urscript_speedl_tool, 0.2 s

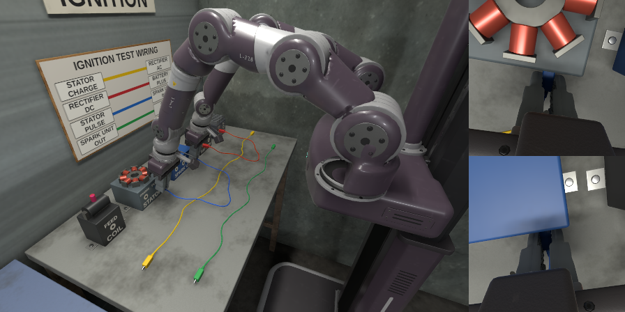R -150 483 778, -24 97 11, 39 -1 92, 12. L -224 482 595, -23 97 10, 39 0 92, 12. Base. Camera 535, 1 53 85, 100 -1 0

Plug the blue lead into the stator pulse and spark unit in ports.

speedl(in_tool([-0.028, 0.000, -0.003, -0.01, -0.07, -0.02]), a=5) # right
rq_move(255) # right
speedl(in_tool([-0.029, 0.000, -0.003, 0.03, -0.10, -0.01]), a=5) # left
rq_move(255) # left
set_base([0.000, 0.000, 0.00])
